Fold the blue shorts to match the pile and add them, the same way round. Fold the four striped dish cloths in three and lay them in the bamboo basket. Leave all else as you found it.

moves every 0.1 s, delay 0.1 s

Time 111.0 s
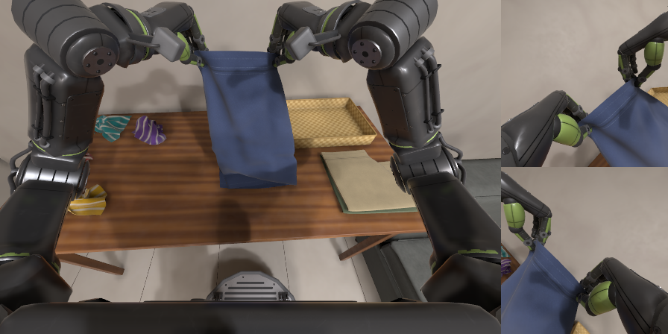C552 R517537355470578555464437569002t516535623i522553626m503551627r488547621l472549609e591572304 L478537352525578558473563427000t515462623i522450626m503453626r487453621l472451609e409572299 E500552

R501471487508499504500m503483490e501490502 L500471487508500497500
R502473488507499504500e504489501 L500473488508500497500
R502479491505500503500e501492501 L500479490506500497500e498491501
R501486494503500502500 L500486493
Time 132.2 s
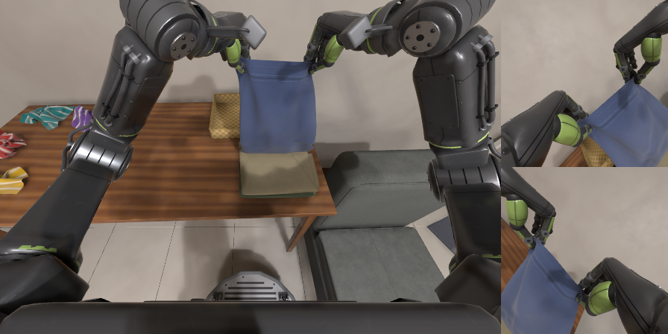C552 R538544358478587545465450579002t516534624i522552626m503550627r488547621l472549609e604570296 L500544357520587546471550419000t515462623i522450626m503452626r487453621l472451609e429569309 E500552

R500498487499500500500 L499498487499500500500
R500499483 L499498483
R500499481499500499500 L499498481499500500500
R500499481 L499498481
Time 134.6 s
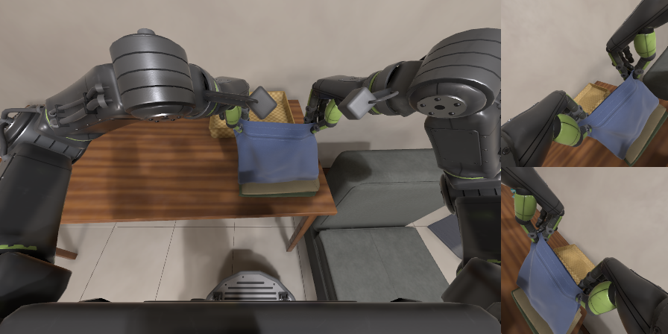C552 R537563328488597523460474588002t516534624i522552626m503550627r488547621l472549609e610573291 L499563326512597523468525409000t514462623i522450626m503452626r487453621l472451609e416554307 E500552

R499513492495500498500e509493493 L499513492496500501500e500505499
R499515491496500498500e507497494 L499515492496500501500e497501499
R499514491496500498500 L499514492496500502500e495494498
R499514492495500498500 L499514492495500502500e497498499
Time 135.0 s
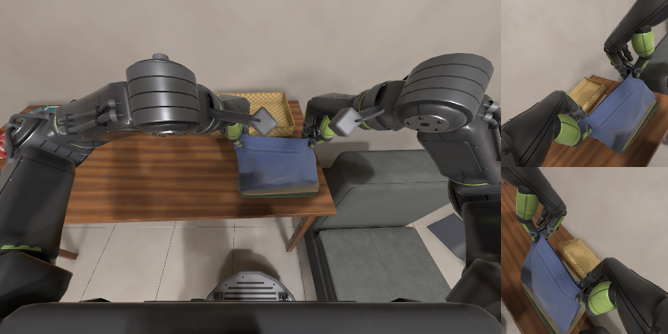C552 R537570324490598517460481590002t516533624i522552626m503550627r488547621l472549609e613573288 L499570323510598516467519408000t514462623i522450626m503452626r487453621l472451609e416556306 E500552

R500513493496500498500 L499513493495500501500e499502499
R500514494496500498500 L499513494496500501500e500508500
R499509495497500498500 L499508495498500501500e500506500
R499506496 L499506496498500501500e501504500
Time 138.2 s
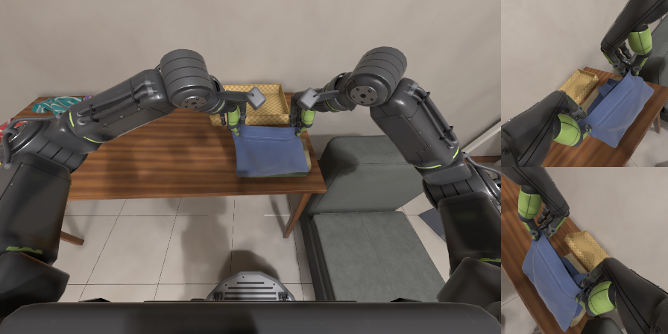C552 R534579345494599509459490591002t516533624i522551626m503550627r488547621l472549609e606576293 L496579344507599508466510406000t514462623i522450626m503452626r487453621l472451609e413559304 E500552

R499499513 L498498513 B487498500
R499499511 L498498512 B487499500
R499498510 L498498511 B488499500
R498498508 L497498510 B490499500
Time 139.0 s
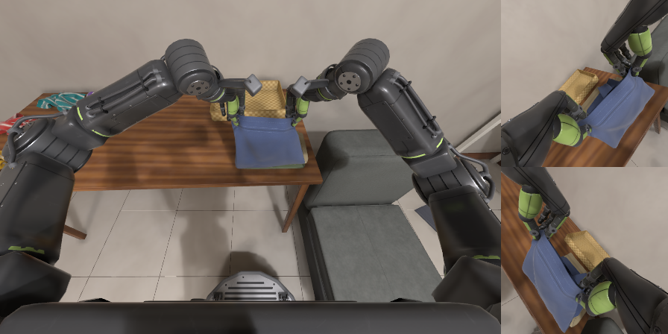C552 R533579355494599509459490591002t516533624i522551626m503550627r488547621l472549609e601576296 L495579354507599508466510406000t514462623i522450626m503452626r487453621l472451609e414559305 E500552

R500499501 L499498501
hold
hold
hold
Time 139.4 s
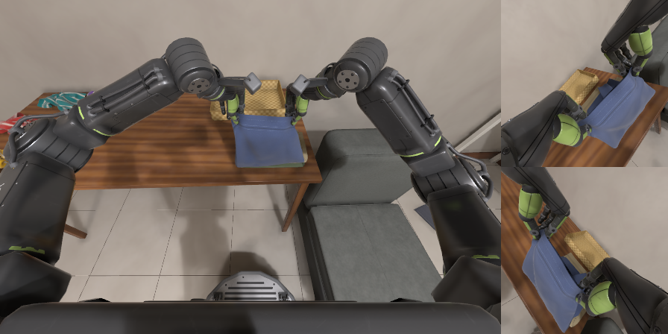C552 R533579356494599509459489591002t516533624i522551626m503550627r488547621l472549609e601576297 L495579355507599508466510406000t514462623i522450626m503452626r487453621l472451609e414559305 E500552

hold
hold
hold
L499498499
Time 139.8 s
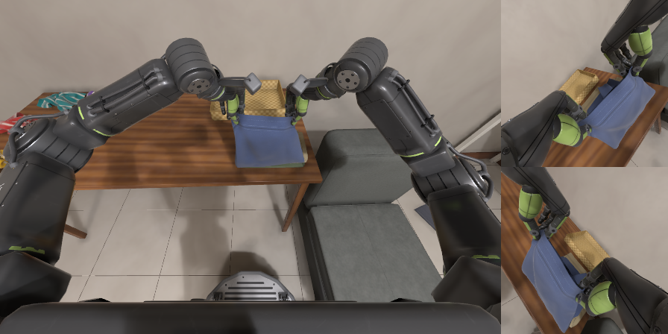C552 R533579356494599509459489591002t516533624i522551626m503550627r488547621l472549609e601575297 L495579355507599508466510406000t514462623i522450626m503452626r487453621l472451609e414559305 E500552

hold
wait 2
R500500496 L500501496
R500503493499500500500 L500503493499500500500
R500507489498500499500 L499507489498500501500
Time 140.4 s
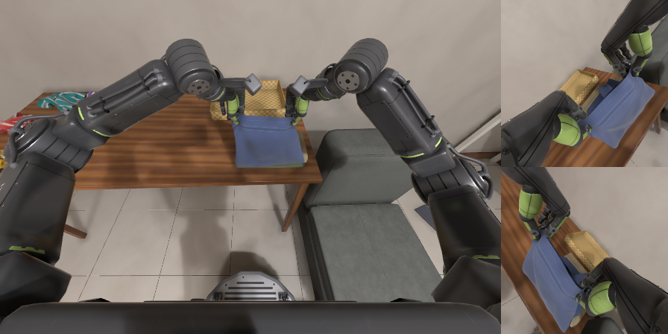C552 R533580355494599509459489591002t516533624i522551626m503550627r488547621l472549609e601576296 L495580354507599508466510406000t514462623i522450626m503452626r487453621l472451609e414560305 E500552

R500511485497500499500 L499511486497500501500
R500513483496500499500 L500513483496500501500
R500513482496500499500 L500513482496500501500
R500513482496500499500 L500514482496500501500
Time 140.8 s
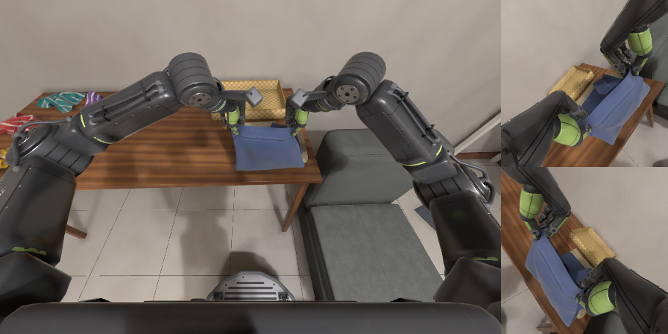C552 R533585349495600504459494591002t516533624i522551626m503550627r488547621l472549609e603578294 L495585348506600504466505406000t514462623i522450626m503452626r487453621l472451609e413562304 E500552

R500513483496500499500 L499514483496500500500
R500514483496500498500 L500514483496500500500
R500514483496500498500 L500514482496500501500
R501514482496500499500 L500514483497500501500
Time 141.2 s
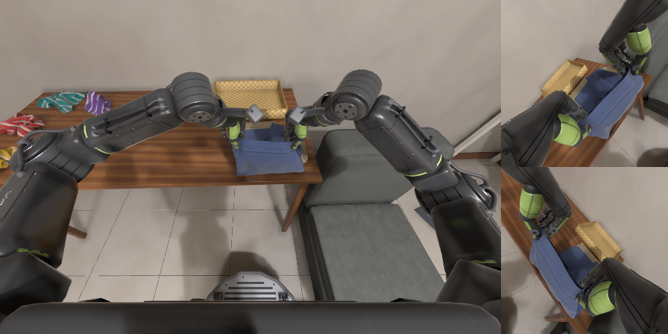C552 R533591342497600499459500591002t516533624i522551626m503550627r488547621l472549609e605581292 L495591341505600498466500406000t514461623i522450626m503452626r487453621l472451609e412565303 E500552

R501514482496500499500 L500514483497500501500
R501514483496500499500 L500514483496500501500
R500514483496500499500 L500514483496500501500
R500515483496500499500 L499514483496500500500
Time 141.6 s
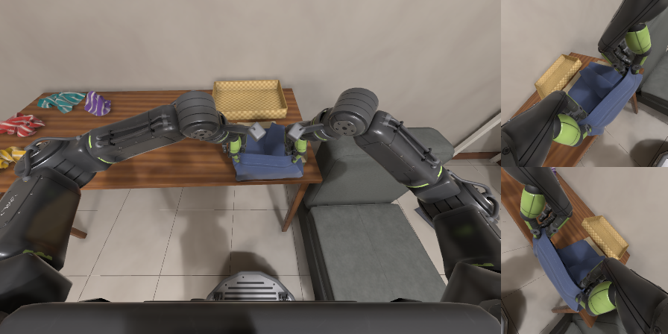C552 R534598335498600493459505591002t516533624i522551626m503550627r488547621l472549609e607584288 L496598334504600493466495406000t514461623i522450626m503452626r487453621l472451609e412569302 E500552

R501514483496500499500 L499514483495500500500
R501514483495500499500 L500515483495500500500
R501515484495500500500 L500515483495500500500
R500515484495500500500 L499515483496500500500e496506496
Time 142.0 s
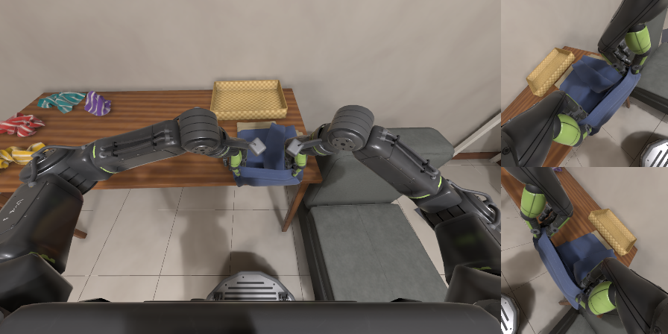C552 R534605328499599487459511591002t516533624i522551626m503550626r488547621l472549609e608587285 L496605327504599487466489407000t514461623i522450626m503452626r487453621l472451609e411573301 E500552

R500515483495500499500 L499515484496500500500
R501515483495500499500 L500515484495500500500
R501515484496500500500 L500516483495500500500
R501515485496500500500 L500515484496500500500
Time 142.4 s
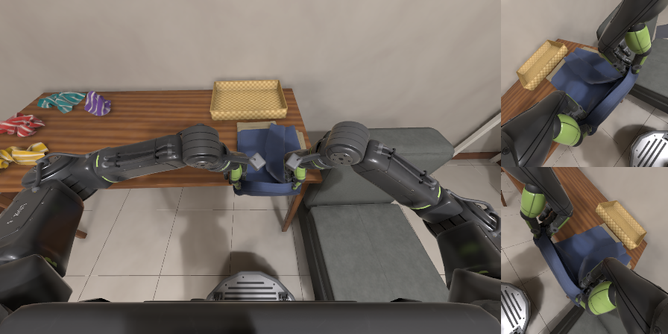C552 R534612321499598480459517590002t516533624i522551626m503550626r488547621l472549609e610589281 L496612320504598480466482408000t514461623i522450626m503452626r487453621l472451609e410576299 E500552

R501514485496500500500 L500514486496500500500
R501510489497500499500 L500510489497500500500
R500506493498500499500 L500506492498500500500
R500502496
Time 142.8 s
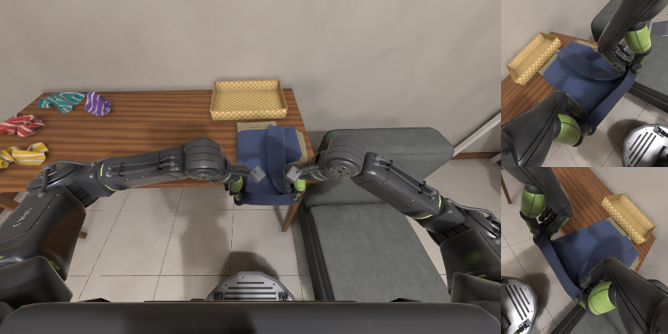C552 R534617316499597476459522589002t516533624i522551626m503549626r488547621l472549609e611592278 L496617314504597475466478409000t514461623i522450626m503452626r487453621l472451609e410580298 E500552

R500500498
L499499499
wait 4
Ri496476488r500508500
Rr501509500
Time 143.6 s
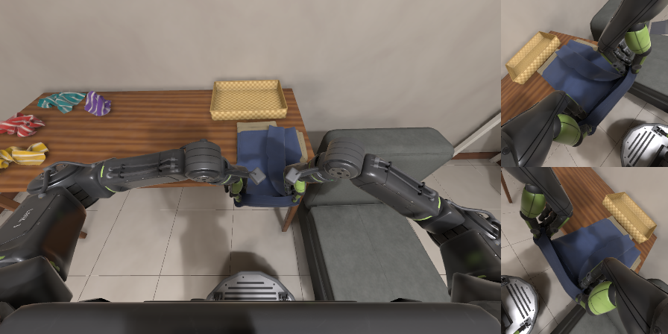C552 R534618315499597475459522589002t516533624i522551626m503549626r488547621l472549609e611592277 L496618314504597475466478409000t514461623i522450626m503452626r487453621l472451609e410580297 E500552

Rr502510500
Rr501519505
Rr501519505
Rr500519503
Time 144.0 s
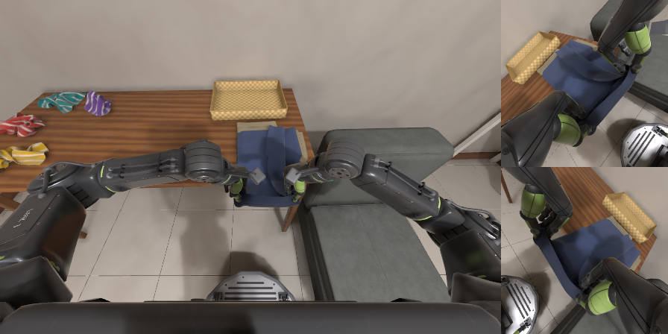C552 R534618315499597475459522589002t516533624i522551626m503549626r489567625l472549609e611592277 L496618314504597475466478409000t514461623i522450626m503452626r487453621l472451609e410580297 E500552

Rr499520501
Rr499519500
Rr499517498
Rr499514497
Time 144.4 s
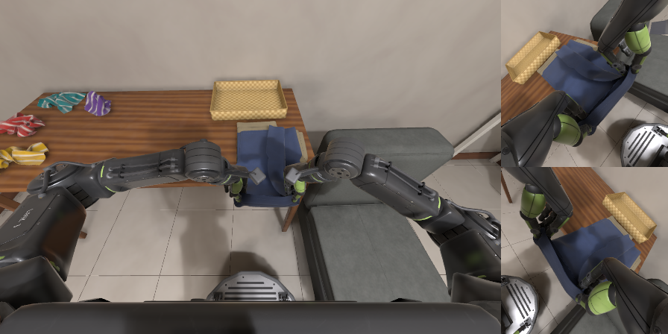C552 R534618315499597475459522589002t516533624i522551626m503549626r488592626l472549609e611592277 L496618314504597475466478409000t514461623i522450626m503452626r487453621l472451609e410580297 E500552

Rr499513496
hold
Rt500522493i498493497m501500497r500504498
Rt497511499i500509502m501499497
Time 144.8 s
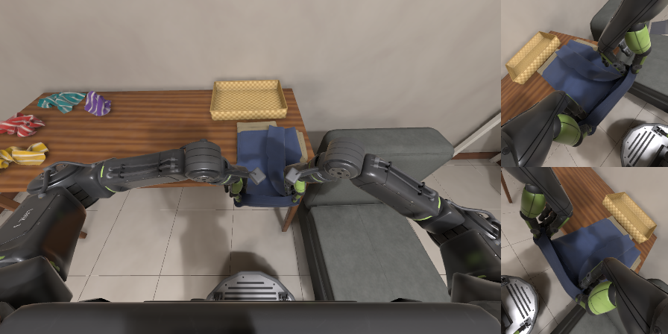C552 R534618315499597475459522589003t516533624i522551626m503549626r487606622l472549609e611592277 L496618314504597475466478409000t514461623i522450626m503452626r487453621l472451609e410580297 E500552

Rm501497496
Rt498509498i500502500m501492494
Ri500497499
Ri500496498m501491493
Ri500495498m501490493
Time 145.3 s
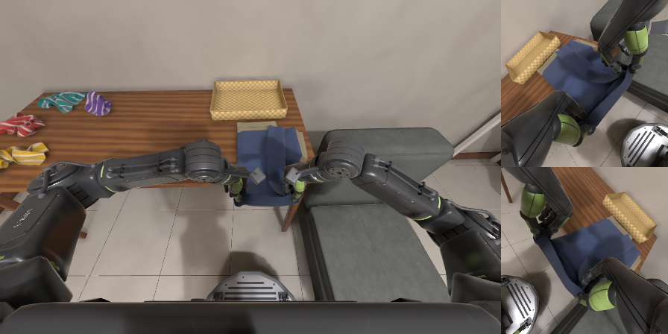C552 R535618315499597475459522589005t515536625i522558627m504553624r487607621l472549609e611592277 L496618314504597475466478409000t514461623i522450626m503452626r487453621l472451609e410580297 E500552

Ri499494498m501490493
Ri499492497m501490493
Rm501490493
Ri499493497m501491493
Ri499493496m502491492
Ri499492496m502491492
Ri500492496m500491492
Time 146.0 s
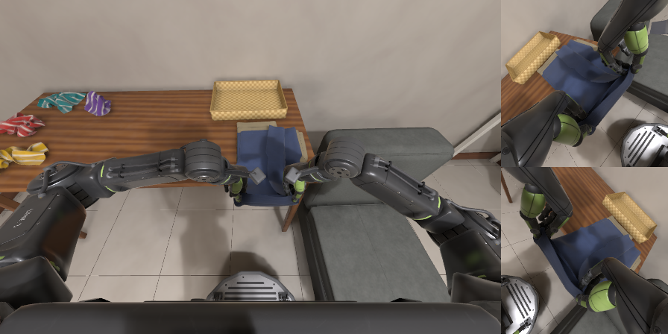C552 R535618315499597475459522589004t515534626i521555625m505550620r487607621l472549609e611592277 L496618314504597475466478409000t514461623i522450626m503452626r487453621l472451609e410580297 E500552

Ri500491495m499491492 B503500500
Rm501492492 B512501500
Ri499492495 B526503501
Ri499492495 B538504501
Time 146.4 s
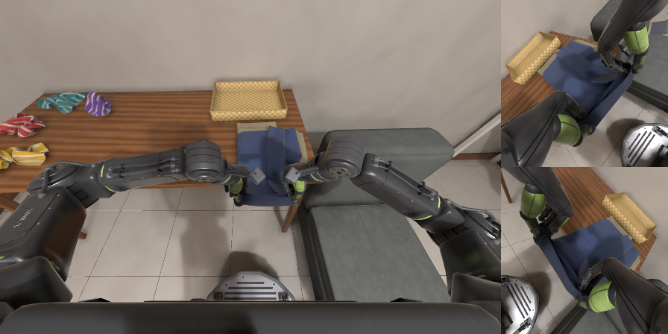C552 R534617316499597476459522589002t514532626i521550622m504547616r487607621l472549609e611592279 L496618315504597475466478409000t514461623i522450626m503452626r487453621l472451609e410580299 E500552

R499501505499500500500i499491495 B546505501
Ri499492495 B548505501
B544505501
B535504501
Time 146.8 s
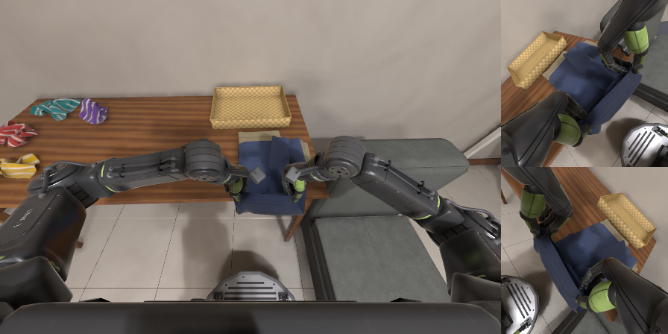C552 R534618315499597475459523588002t514531626i521549621m504546615r487607621l472549609e611592277 L496618314504597475466477409000t514461623i522450626m503452626r487453621l472451609e410580297 E500552

B522502500
hold
hold
hold
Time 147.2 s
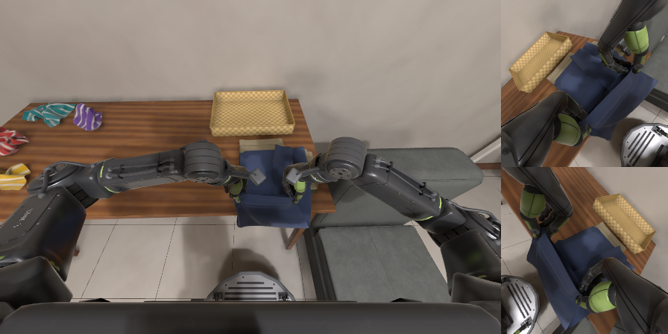C552 R535618314499597475459523588001t514531626i520549620m504546615r487607621l472549609e612592275 L496618312504597474466477409000t514461623i522450626m503452626r487453621l472451609e410580295 E500552

hold
hold
hold
hold
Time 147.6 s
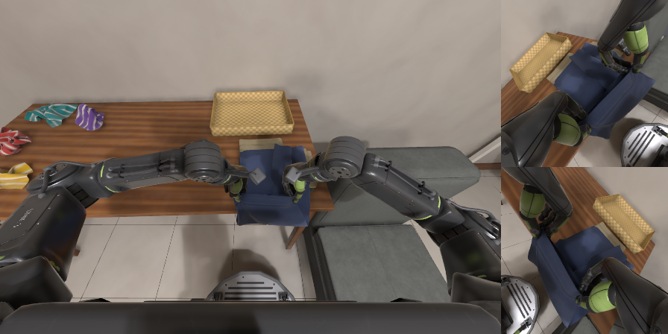C552 R535618316499597475459523588001t514531626i520549620m504546615r487607621l472549609e611592278 L496618314504597475466478409000t514461623i522450626m503452626r487453621l472451609e410580298 E500552

hold
R496498499499500500500 L496498499499500500500
R492498501497500500500 L492498501497500500500
R486498504495500500500 L486498505495500500500
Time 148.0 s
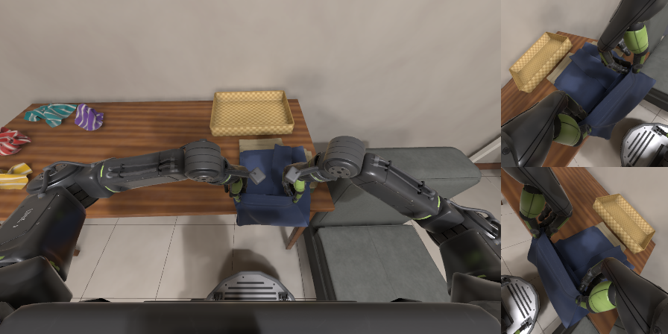C552 R534618316499597474459523588001t514531626i520549620m504546614r487607621l472549609e610592278 L496618314504597474466477409000t514461623i522450626m503452626r487453621l472451609e409580297 E500552

R482498506494500499500 L481498507494500499500
R480498507493500499500 L479498508493500499500
R481498507493500500500 L481498508492500500500
R483498507493500500500 L483498508492500500500
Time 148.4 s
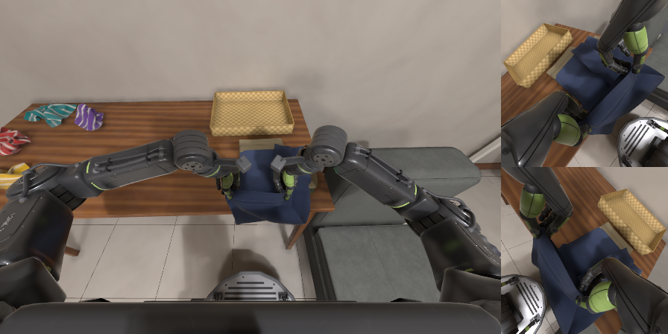C552 R527617318500594466460531586001t514531626i520548620m504546614r487607621l472549609e603593285 L489617316505594466466470411000t514461623i522450626m503452626r487453621l472451609e404578294 E500552

R486498509493500500500 L485498509492500500500
R488499509492500500500 L487499509492500500500
R490500509492500500500 L489499509493500500500
R492502509493500499500 L491501510493500499500
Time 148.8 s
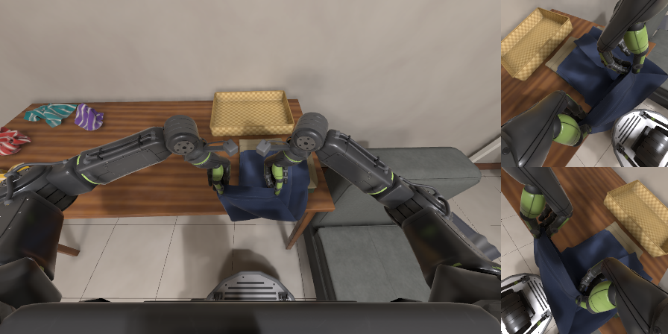C552 R521617321500589455460541582001t514531626i520548620m504546614r487607621l472549609e594593292 L482617320505589455466459416000t514461623i522450626m503452626r487453621l472451609e401577292 E500552

R494504510494500499500 L494503510493500499500
R496510511494500500500 L496510511493500500500
R498514512495500500500 L497514512494500501500
R499513511495500500500m501494496 L498513511495500500500
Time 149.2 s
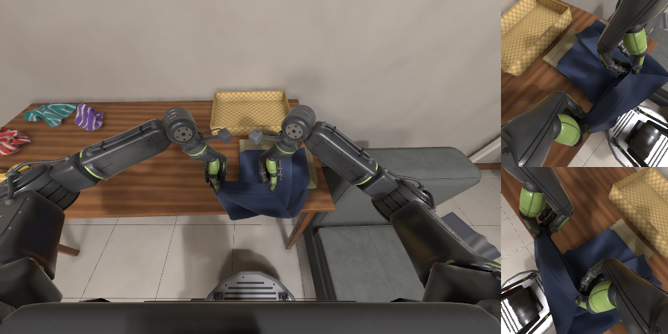C552 R518619326501584446460550577001t514531626i520548620m504546614r487607621l472549609e589593295 L480619324506584446465451420000t514461623i522450626m503452626r487453621l472451609e402577293 E500552

R501509509496501500500 L500509509496500500500
R504504507 L504504507
R509500505500500500500 L508500505
R514498503 L513499503
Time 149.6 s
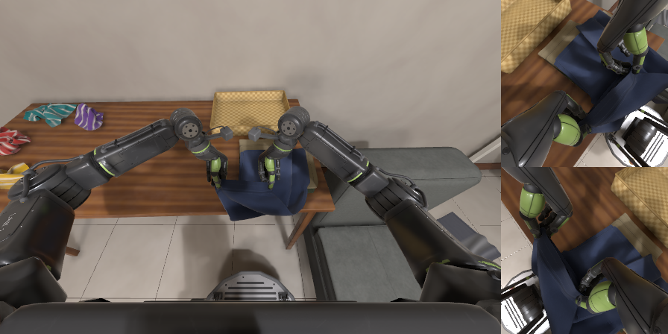C552 R518624330500580440460555574001t514531626i520548620m505546614r487607621l472549609e586593296 L480624328505580440465446424000t514461623i522450626m503452626r487453621l472451609e406579295 E500552

R518499502 L518499502
R521499501 L521499502500500500500
R523499501 L522498501
R523499501 L522499501
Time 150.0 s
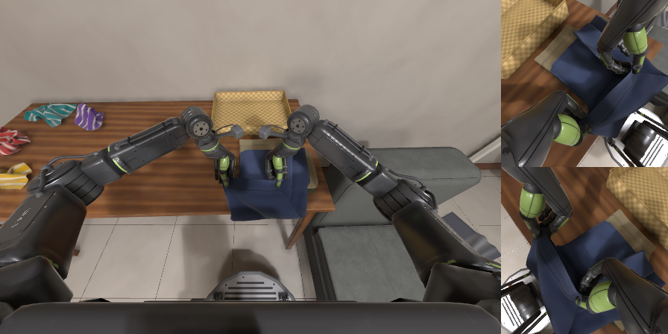C552 R525623331500581441460555574001t514531626i520548620m505546614r487607621l472549609e591592294 L487624330505580440465446424000t514461623i522450626m503452626r487453621l472451609e412579298 E500552

R522499502 L521499501e517497510
R520499502 L519499502
R518499503 L517498503
R517499503 L517499503
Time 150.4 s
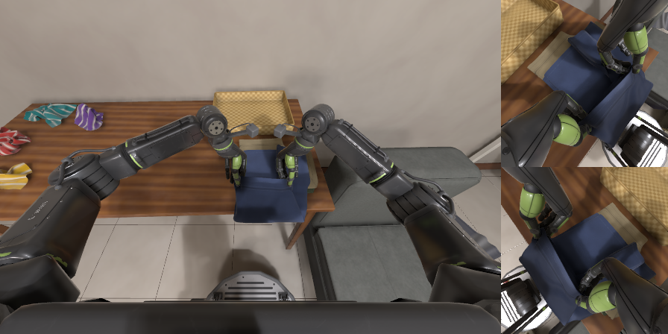C552 R534623332500581441460554574001t514531626i520548620m505546614r487607621l472549609e596591291 L496623331505580440465445424000t514461623i522450626m503452626r487453621l472451609e419579302 E500552

R517499503 L517499503
R517498503 L517499503
R517498503 L516499503
R517498504 L516499503
